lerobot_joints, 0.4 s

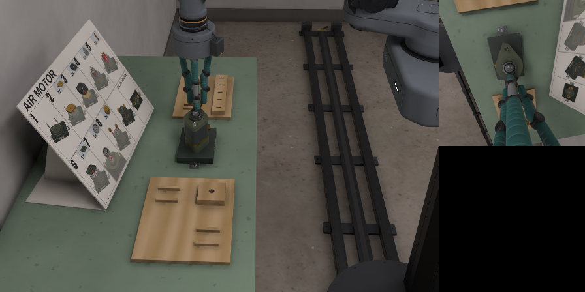R joints 22 -21 44 102 -10 39 -134, 592 -62 110, 0 0 -100, 83 55 0, 22. Torso joints 881. Base. Camera 457 1156 874, 5 -80 -60, -100 -5 -2
{"j1.pos": 21.7, "j2.pos": -21.1, "j3.pos": 44.4, "j4.pos": 101.6, "j5.pos": -10.3, "j6.pos": 39.4, "j7.pos": -134.0, "grip.pos": 18, "t1.pos": 880.6, "forward.pos": 0.0, "left.pos": 0.0, "turn_left.pos": 0.0}

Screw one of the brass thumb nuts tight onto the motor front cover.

{"j1.pos": 16.8, "j2.pos": -14.4, "j3.pos": 43.9, "j4.pos": 102.8, "j5.pos": -10.2, "j6.pos": 38.6, "j7.pos": -90.8, "grip.pos": 13, "t1.pos": 880.6, "forward.pos": 0.0, "left.pos": 0.0, "turn_left.pos": 0.0}
